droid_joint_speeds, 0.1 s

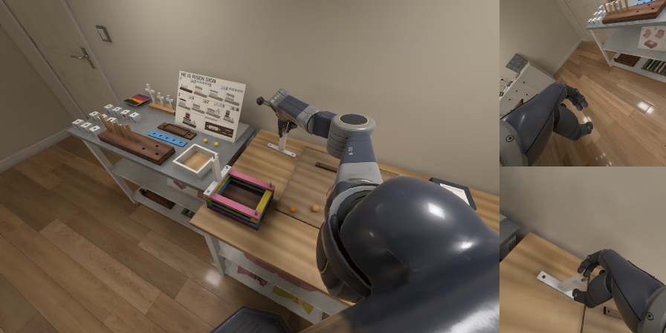R joints 49 84 -96 36 57 -64 68, 612 -593 123, 0 0 -100, 35 -94 0, 34, tips 15 22 124, 24 71 126, 6 71 125, -10 40 66, -21 39 59. L joints 87 56 -49 118 58 -102 12, 386 410 251, 0 0 -100, -99 -17 0, 32, tips 15 -23 124, 23 -70 125, 7 -70 125, -10 -40 66, -22 -39 59. Torso joints 609. Base. Head -34 46. Camera 100 -46 651, 57 -39 -72, -56 -83 0

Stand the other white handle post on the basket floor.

[-0.04, -0.11, -0.01, -0.08, -0.08, 0.11, 0.05, 0.64, 0.000, 0.000, 0.000, 0.000, 0.000, 0.000, 0.000, 0.000, 0.000, 0.000, 0.000, 0.000, 0.000, 0.000, 0.000, 0.00, 0.00, 0.00, 0.00, 0.00, 0.00, 0.00, 0.66, 0.000, 0.000, 0.000, 0.000, 0.000, 0.000, 0.000, 0.000, 0.000, 0.000, 0.000, 0.000, 0.000, 0.000, 0.000, 0.000, 0.000, 0.000, 0.00, 0.00, 0.00]
